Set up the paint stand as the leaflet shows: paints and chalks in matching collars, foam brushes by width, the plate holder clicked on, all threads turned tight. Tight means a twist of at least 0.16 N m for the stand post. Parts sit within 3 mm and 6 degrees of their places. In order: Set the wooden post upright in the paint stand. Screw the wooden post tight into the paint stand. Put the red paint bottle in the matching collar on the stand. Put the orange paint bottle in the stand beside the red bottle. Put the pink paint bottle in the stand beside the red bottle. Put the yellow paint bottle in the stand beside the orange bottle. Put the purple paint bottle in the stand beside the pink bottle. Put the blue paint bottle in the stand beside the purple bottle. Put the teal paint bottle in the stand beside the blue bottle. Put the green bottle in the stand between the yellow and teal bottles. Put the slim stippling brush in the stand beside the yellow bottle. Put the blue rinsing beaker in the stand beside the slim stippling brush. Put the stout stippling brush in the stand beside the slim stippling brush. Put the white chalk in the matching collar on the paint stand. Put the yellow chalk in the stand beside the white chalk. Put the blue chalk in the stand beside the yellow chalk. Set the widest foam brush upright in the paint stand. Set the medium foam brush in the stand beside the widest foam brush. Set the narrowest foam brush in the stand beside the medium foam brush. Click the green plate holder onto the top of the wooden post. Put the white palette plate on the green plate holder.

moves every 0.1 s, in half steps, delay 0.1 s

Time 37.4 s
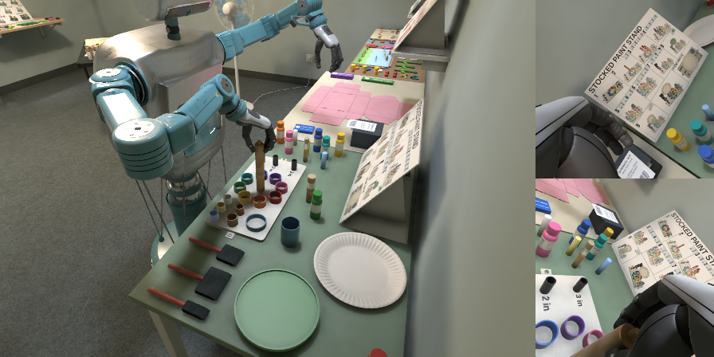C538 R492625448501600500600499503020t515530624i521566625m504565625e444580377 L554592535500600500429500570043t515482624i521424626m504423625e501572607

R501500501500604500500e591484579
R501502501497604500500e587442586
R500500500497592500500e568424585
R500500500497574500500e545432568
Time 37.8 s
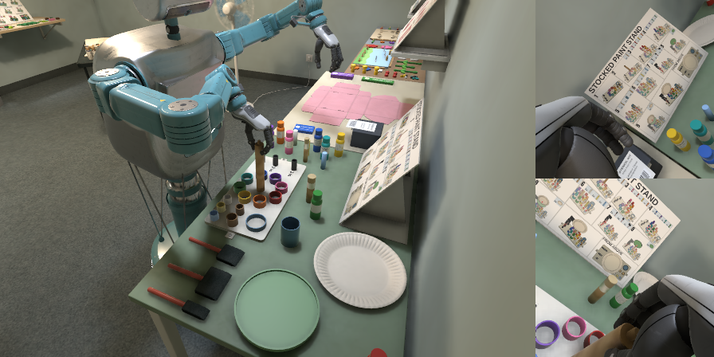C538 R492625448502600500581499441020t515530624i521566625m504565625e458575389 L554592535500600500429500570043t515482624i521424626m504423625e501572607

R500500500497544500500
R499500499499518501500t502514496i500490497m501494498e509482517
Rt501511497i500493498m501495499
R500500500499500501500
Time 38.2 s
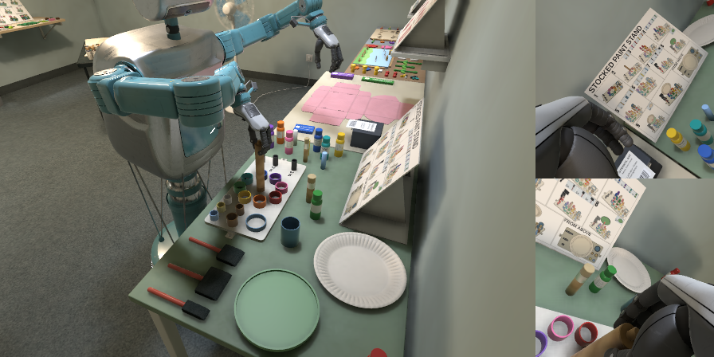C538 R492625448501600500562499421020t515530624i521566625m504565625e464565398 L554592535500600500429500571043t515482624i521424626m504423625e500572607

hold
Rt501509497i499494498m500496498
R500500500500498500500t500503499i500498499m500498499
R500500500500494500500t500499500i500501500m500501500e496486496
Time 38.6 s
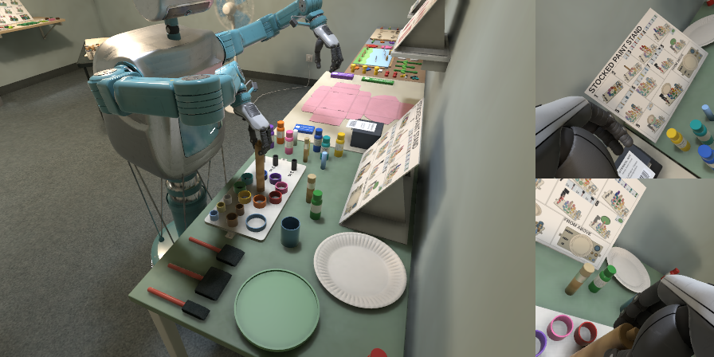C538 R492625448501600499562499422021t515529624i521566625m504565625e464565398 L554592535500600500429500570043t515482624i521424626m504423625e500572607

R499500499500484500500t500499500i500501500e490472493
R499500499500470500500t500499500i500502500m500502500
R499500499500442500500t500498500i500502500m500503500e465484458
R499500499500414500500t500495500i500505500m500506500
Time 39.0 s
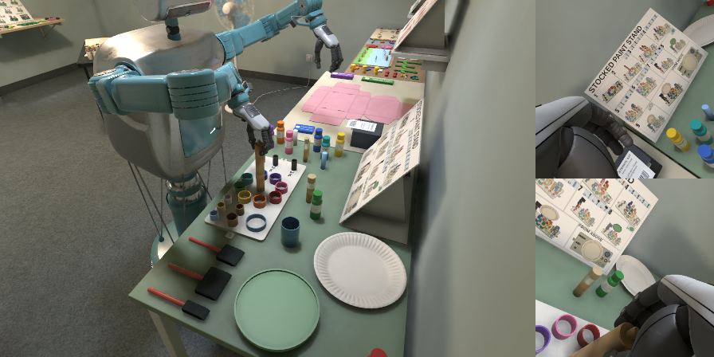C538 R492625448501600499580499440026t515527624i521569625m504567626e460561394 L554592535500600500429500570043t515482624i521424626m504423625e500572607

R497500500500400500500t500495500i500504500
R499500499501396501500i500501500
R499500499501396501500
R497500497500396500500
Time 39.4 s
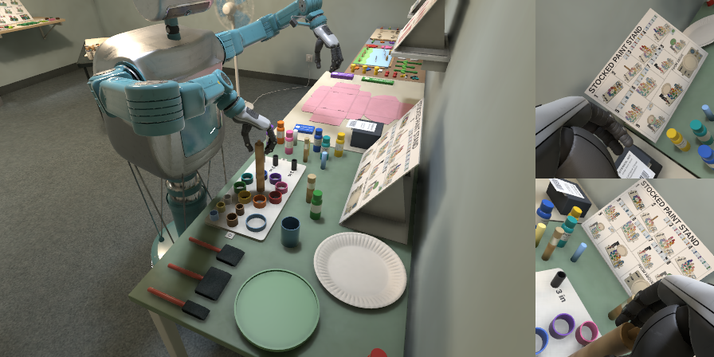C538 R492625448500600499599500510034t515523624i521572625m504572626e443562377 L554592535500600500429500571043t515482624i521424626m504423625e500572607

R500500497501406499500
R503498497503416500500i500501500
R503498497501422501500
R504498498501426499500
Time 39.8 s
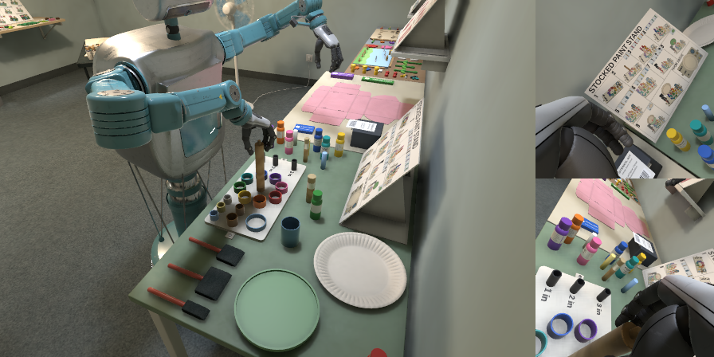C538 R491625448500600499573500568035t515522624i521572625m504572626e434562372 L554592535500600500429500570043t515482624i521424626m504423625e500572607

R504498498501428499500e507532498
R503500497500422500500
R500502497500410500500
R500502500500402500500
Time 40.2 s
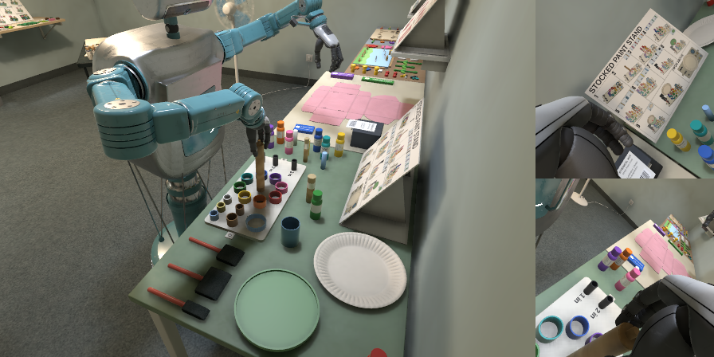C538 R492625447501600500523500597035t515522624i521572625m504572626e438570373 L554592535500600500429500570043t515482624i521424626m504423625e500571607

R501500501500398500500
R501500501499396501500
R503500500499396501500e578508563
R503500500497402500500
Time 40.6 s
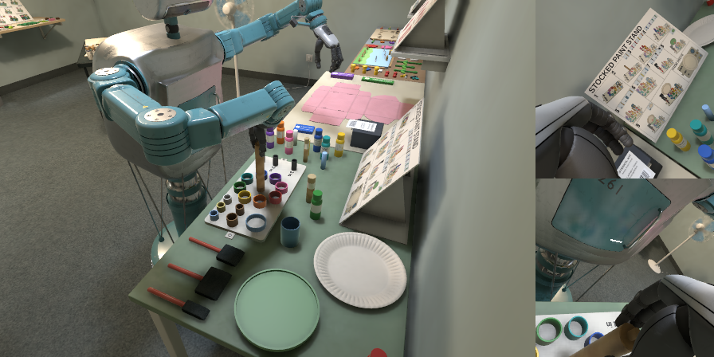C538 R492625447500600501458499591035t515522624i521572625m504572626e449576380 L554592535500600500429500570043t515482624i521424626m504423625e500571607

R503500500497414500500
R500500500497436500500
R500500500497468500500
R500500500
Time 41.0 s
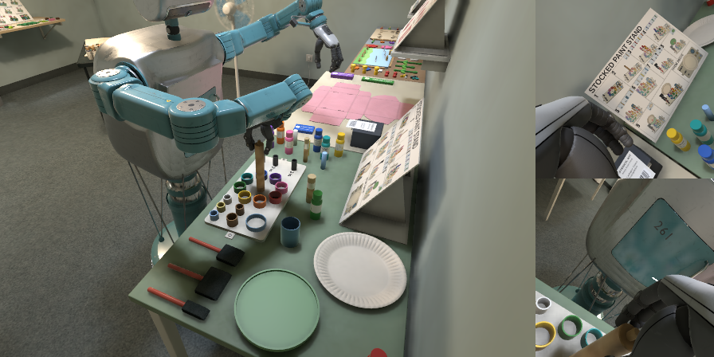C538 R492625447499600501417499555035t515522624i521572625m504572626e461576392 L554592535500600500429500570043t515482624i521424626m504423625e501572607

hold
R500500500499500499500
R500500500t500503500i500497500m500495499
Rt500504500i500496500m500494499
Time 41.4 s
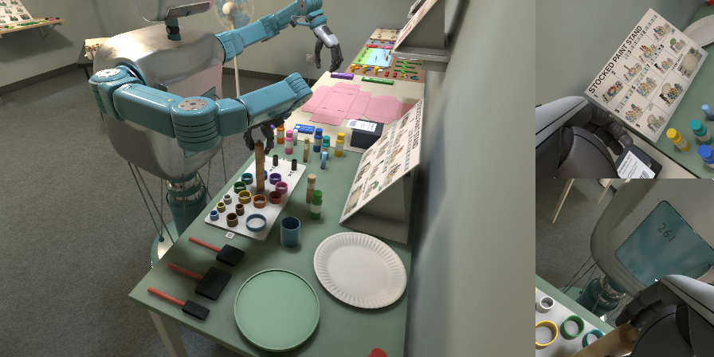C538 R492625447499600500416500554034t515523624i521572625m504571625e461576393 L554592535500600500429500570043t515482624i521424626m504423625e501572607

R500502497500502500500m500495500
R500500497500504500500t500503500i500496500m500496500
R500500500500504500500t500503500i500496500m500498500e497492497
R500500500500504500500m500501500
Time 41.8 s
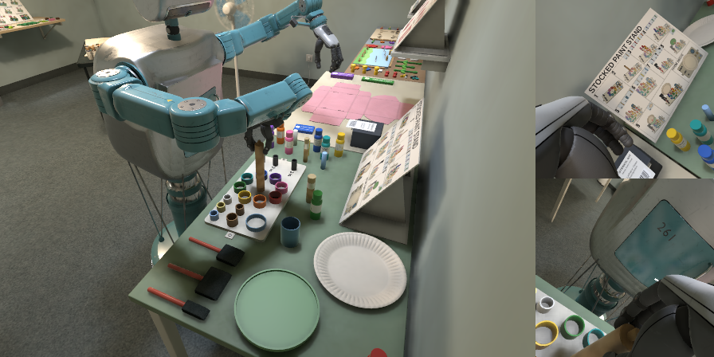C538 R492625447499600500417499556025t515527624i521567625m504567625e461576393 L554592535500600500429500570043t515482624i521424626m504423625e501572607

R500500500500510500500t500503500i500501500m500501500
R501500499500520500500
R500500500500540500500i499497499m500498499
R497500500501574499500t501507498i499492498m500495498e452500449
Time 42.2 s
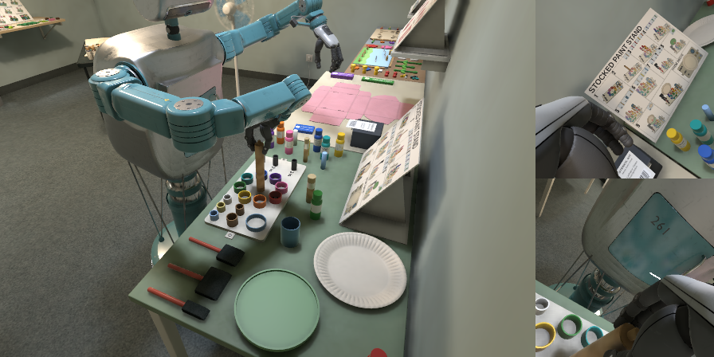C538 R492625447499600500424500565024t515529624i522568625m504568626e460575391 L554592535500600500429500570043t515482624i521424626m504423625e501572607

R497500500501598499500t501511496i499489497m500494498
R499500499501608499500t501513496i500489497e424488432
R499500499503610500500t502515496i499489497m500495499
R499500499501610499500t502516496i499488497e427466452
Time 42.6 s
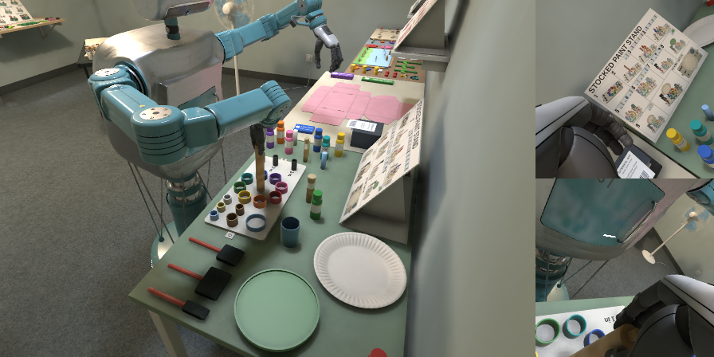C538 R492625447500600500485500599021t515530623i522565625m504566625e447574379 L554592535500600500429500571043t515482624i521424626m504423625e500572607

R499500499501604499500m501494498e440444470
R500500500501590499500t502515495
R500500500501578499500i499487496
R497502500501572499500e486486495
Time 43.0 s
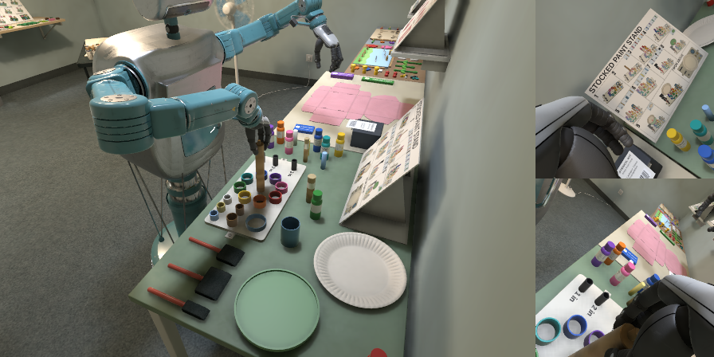C538 R492625447501600500554500584020t515531624i521566625m504566625e435565372 L554592535500600500429500570043t515482624i521424626m504423625e500572607

R497502500500574500500e500528494
R499502501500580500500e517558500
R500500500501580499500e531552513
R500500500501576499500
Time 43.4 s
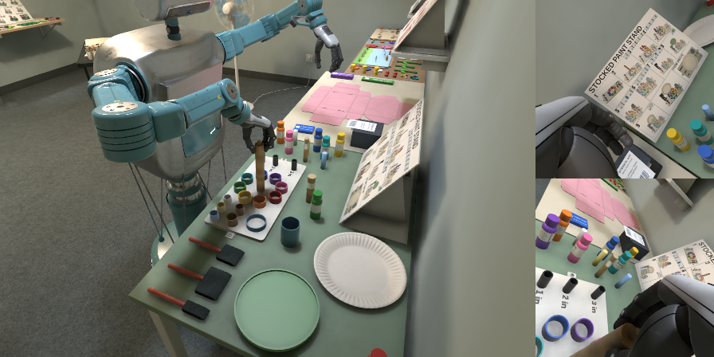C538 R491625448501600500590499543020t514531623i521566625m504566625e435568372 L554592535500600500429500570043t515482624i521424626m504423625e500572607

R501500499500554500500
R501500499499526499500
hold
hold
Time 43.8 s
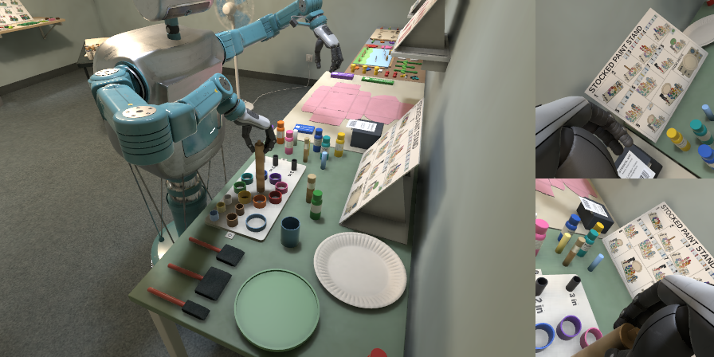C538 R492625448502600500599498512020t515530623i521566625m504566625e441572375 L554592535500600500429500570043t515482624i521424626m504423625e500572607

Rt503515495m500495498
R499500499499496501500t501507498i500494498m500497499
R499500499499492501500t499500500i500501500m500501500
R499500499500484500500t500499500
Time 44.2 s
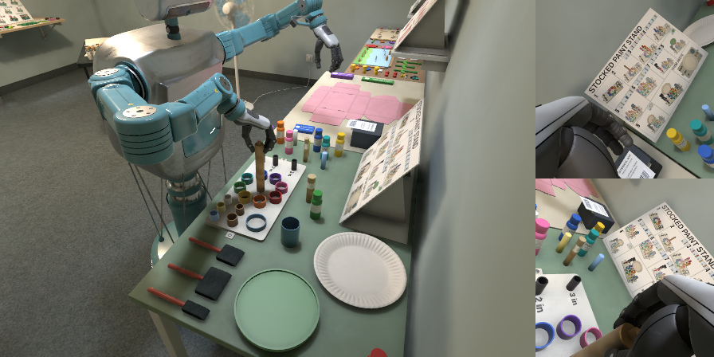C538 R492625448502600500599498515022t515530624i521567625m504566625e441572375 L554592535500600500429500571043t515482624i521424626m504423625e500572607

R499500499500470500500t500498500i500501500m500502500
R499502499500442503500t500498500i500501500m500502500
R499502499500420503500t500497500i500502500m500503500
R500498497500414500500t500497500i500503500m500504500
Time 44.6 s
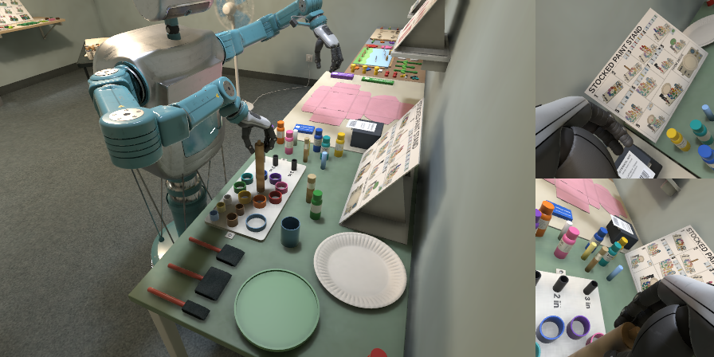C538 R491625448500600500586500551027t515527624i521569625m504569625e435572371 L554592535500600500429500570043t515482624i521424626m504423625e500572607

R501498496501414499500i500503500m500502500
R503498497501414499500t500498500i500501500
R504500498500416500500t500497500
R503500500500414500500
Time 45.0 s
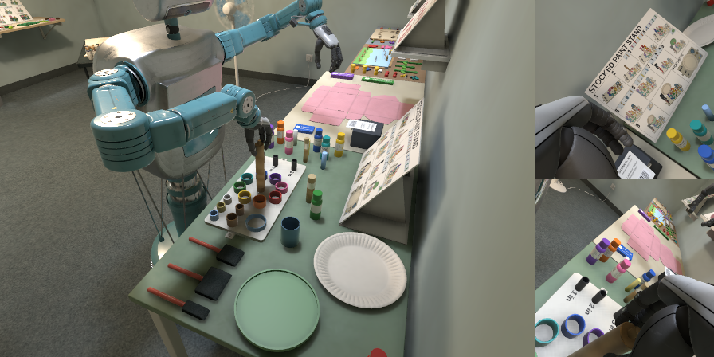C538 R492625447501600500539500592032t515524624i521572625m504571625e436574372 L554592535500600500429500570043t515482624i521424626m504423625e500572607

R501500499500408500500t500498501
R500500500500406500500e562516540
R501500501499406501500
R503500500499414501500
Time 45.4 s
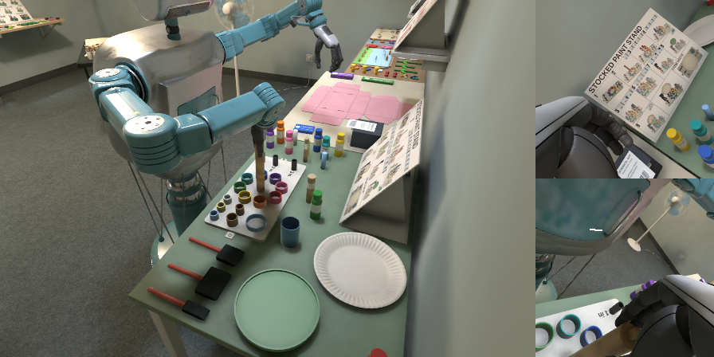C538 R492625447500600501481499598034t515522624i521571625m504571625e444578377 L554592535500600500429500570043t515482624i521424626m504423625e500572607

R503500500500428500500
R500500500499452499500
Rt500499500e514492514
hold
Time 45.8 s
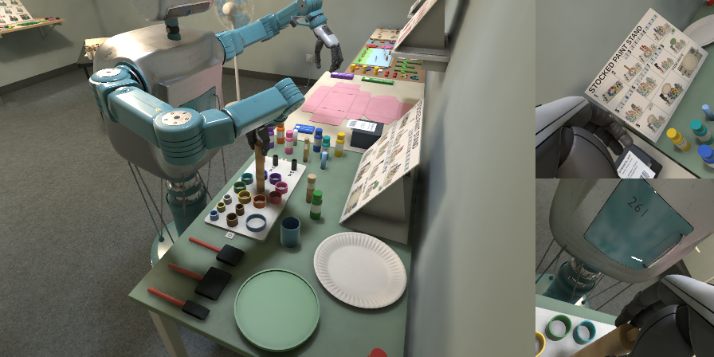C538 R492625447500600501440499580034t515522625i521571625m504571625e455579386 L554592535500600500429500570043t515482624i521424626m504423625e501572607

hold
Rt500501500i500499500
Rt500506500i500495500m500495500
hold
R500500500500502500500t500505500i500495500m500495500
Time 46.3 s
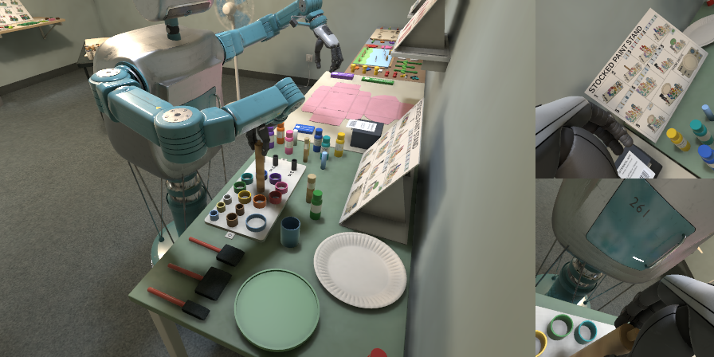C538 R492625447500600501440499580027t515526625i521568626m504568625e455578386 L554592535500600500429500570043t515482624i521424626m504423625e501572607

R500500500500504500500t500505500m500495500
R500502500500506500500t500505500i499500500m500499500
R500502500500508500500t501503499i500497499m500499499
R500500500500516500500t501510497i499492498m500497498
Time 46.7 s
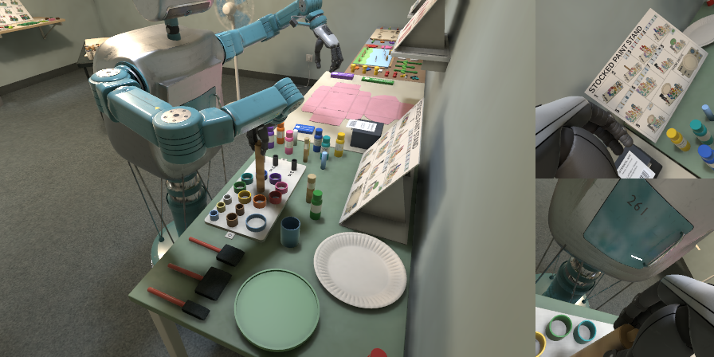C538 R492625447500600500443499582023t515529625i521567626m504567626e454578385 L554592535500600500429500570043t515482624i521424626m504423625e501572607

R500500500500532500500t502517494i499487496m500493497
R500500500500564500500t502518494i499486496
R497500500500592500500t502518494m500493498e432486446
R499500501501606499500
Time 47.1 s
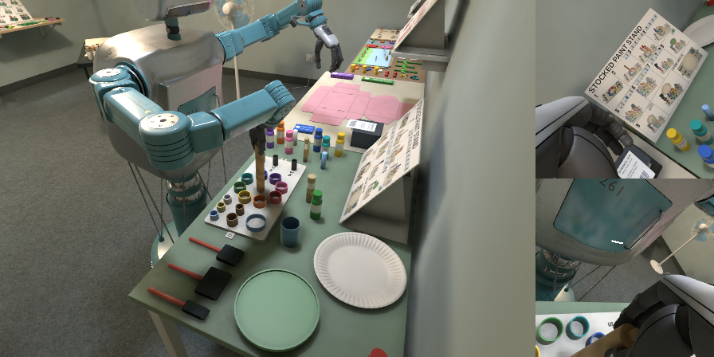C538 R492625447500600500484500599020t515530624i521565625m504565625e446577378 L554592535500600500429500571043t515482624i521424626m504423625e500572607

R499500501501606499500e433462458
R500500500501596499500
R500500500501584499500e466454484
R500500500500580500500
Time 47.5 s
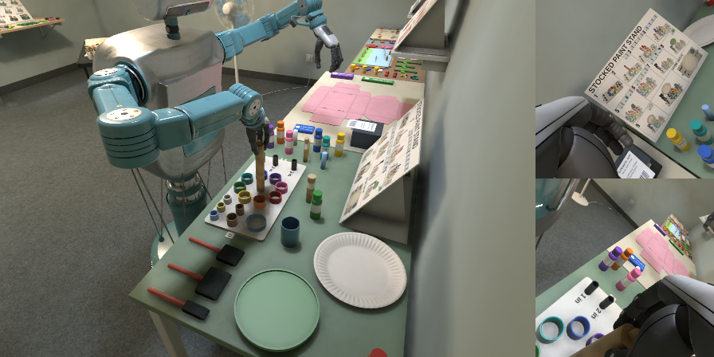C538 R492625448501600500552500585020t515530624i521565625m504565625e435569371 L554592535500600500429500570043t515482624i521424626m504423625e500572607

R500500500500578500500e497462506
R499500501500576500500
R499500501500580500500
R501500501500590500500
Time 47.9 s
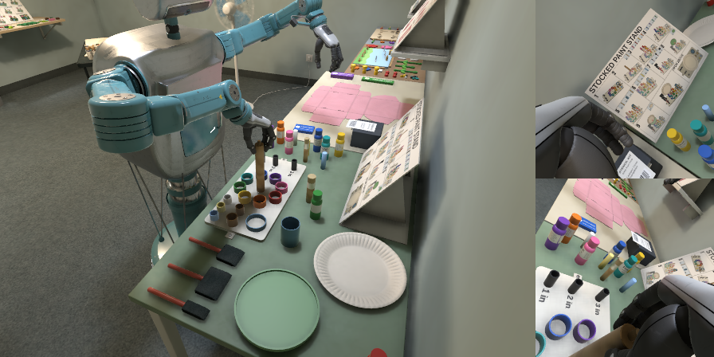C538 R492625448501600499590500543020t514530624i521565625m503565625e436565373 L554592535500600500429500570043t515482624i521424626m504423625e500572607

R501500501500600500500e572498547
R503500500500608500500
R503500500500610500500e592494583
R503500500499610499500e587486591
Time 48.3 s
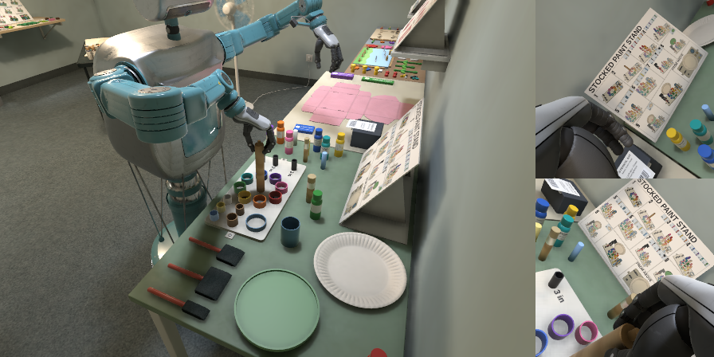C538 R492625448500600500595500468020t515530624i521565625m503565625e453564385 L554592535500600500429500570043t515482624i521424626m504423625e501572607

R503500500497610500500e573456600
R501500499499610501500e553438598
R501500499499606499500e536442587
R501500499499592499500e521450576 Le499500501
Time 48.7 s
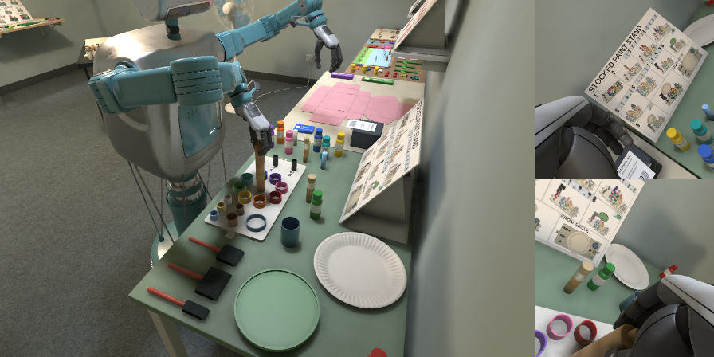C538 R493625448500600499543499410020t515530624i521565625m504565625e465554405 L554592535500600500429500570043t515482624i521424626m504423625e500572607

R501500499500568500500e511466552
R500500497500536500500
hold
hold
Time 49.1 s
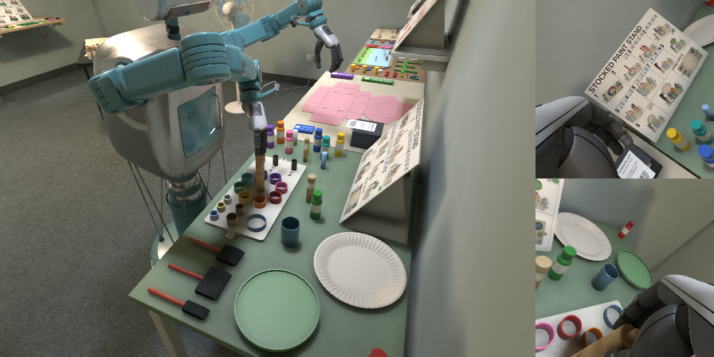C538 R493625448500600499512499401020t514529624i521565625m504564625e467550412 L554592535500600500429500570043t515482624i521424626m504423625e500572607

hold
R500500500e503514491
Re507540481
Re508556477
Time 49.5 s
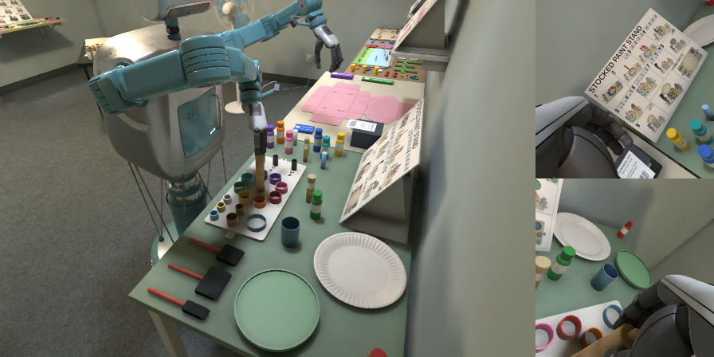C538 R493625448500600499512499401020t514530624i521565625m503564625e468554411 L554592535499600500429500570043t515482624i521424626m504423625e501572607

Re507558479
Re505550486
hold
hold
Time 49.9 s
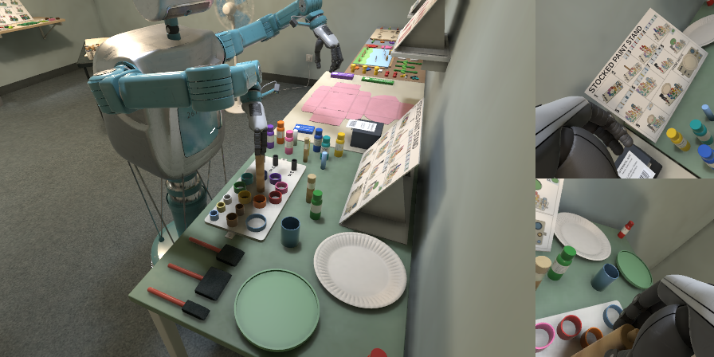C538 R493625448500600499513499401020t514530624i521565625m503564625e469563408 L554592535499600500429500570043t515482624i521424626m504423625e501572607

hold
R499500499500498500500t501511497i500492498m501497499
R500500500500494500500t500502500i500499500m500499500e497482503
R500500500500484500500t500499500i500501500m500501500e493466502
R499500501500468500500t500499500i500502500m500502500e489456500
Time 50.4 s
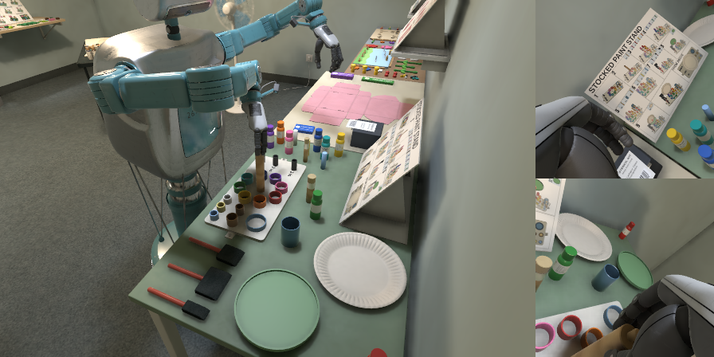C538 R493625448500600499515499401021t515529624i522565625m504565625e468562408 L554592535500600500429500570043t515482624i521424626m504423625e500572607

R499500499501438501500t500498500i500502500m500502500e477454481
R499500499501408501500t500498500i500502500m500503500
R497498500500394500500t500495500i500504500m500505500e456476436
R496498502500392500500t500495500i500504500
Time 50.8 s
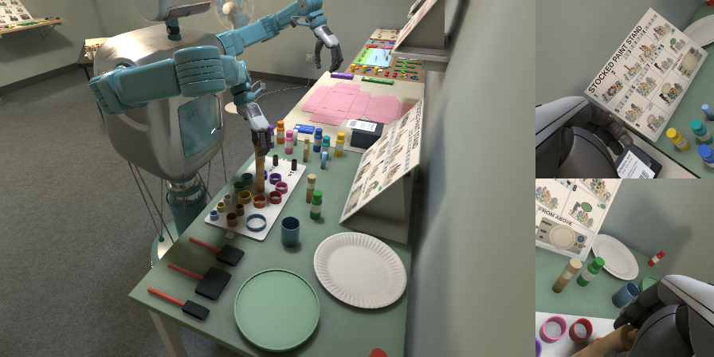C538 R493625448500600499555499417027t515526624i521568626m504567625e464553403 L554592535499600500429500571043t515482624i521424626m504423625e501572607

R496500502501392501500t500497500
R499500499501392501500
R499500499500392500500
R497500497501394499500e417512434
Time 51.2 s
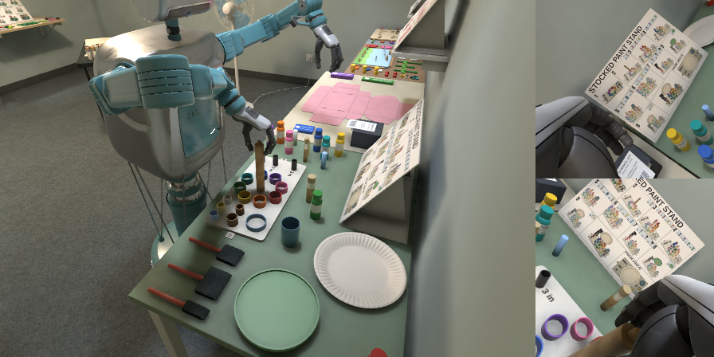C538 R492625448500600499598500482035t515522624i521572626m504572625e450553386 L554592535500600500429500571043t515482624i521424626m504423625e501572607

R499500499503406500500
R501498496501420501500
R503500497501426501500
R503500497503432500500
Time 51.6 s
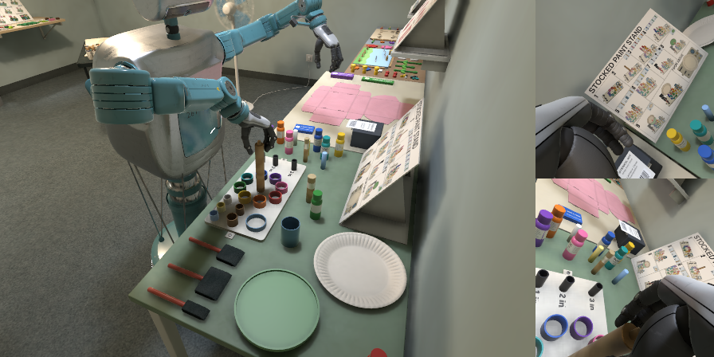C538 R491625448500600499587500550035t515522624i521572626m504572625e436554376 L554592535500600500429500570043t515482624i521424626m504423625e500572607

R503500497501436499500e500520492
R503500497500436500500e508556489
R503500500499426501500e520592488
R501500499500412500500e537606502
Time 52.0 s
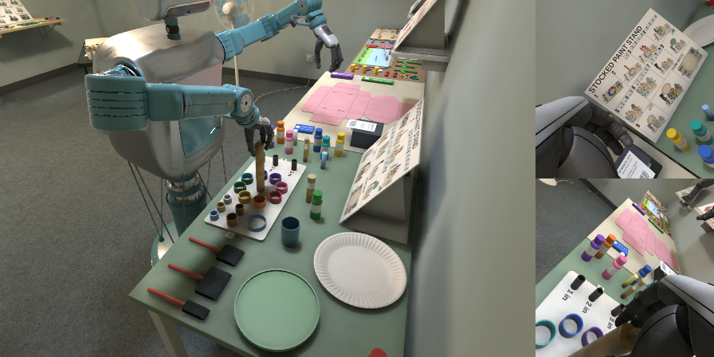C538 R492625447500600500547500588035t515522624i521572626m504572625e436563373 L554591535500600500429500570043t515482624i521424626m504423625e500571607

R500502497501400501500
R501500499500394500500
R501498501500392500500e573518556
R500500500499392501500
